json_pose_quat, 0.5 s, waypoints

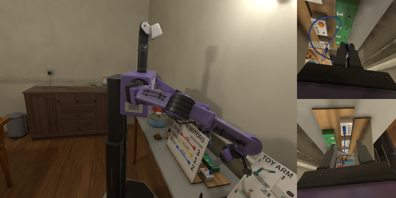R 525 -287 932, -30 45 -84, -83 -56 -1, 50. L 517 -60 908, 20 -45 -87, 92 40 0, 11. Base. Camera 248 -1018 1442, -13 95 -28, 99 16 6
{"right": {"position": [0.525, -0.287, 0.932], "rotation": [0.135, -0.848, 0.447, 0.250], "gripper": 0.050}, "left": {"position": [0.517, -0.060, 0.908], "rotation": [0.212, 0.529, 0.810, -0.139], "gripper": 0.011}, "base": [0.000, 0.000, 0.000]}

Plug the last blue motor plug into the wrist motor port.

{"right": {"position": [0.528, -0.285, 0.995], "rotation": [0.099, -0.899, 0.335, 0.265]}, "left": {"position": [0.512, -0.065, 0.878], "rotation": [0.225, 0.526, 0.807, -0.150], "gripper": 0.000}}
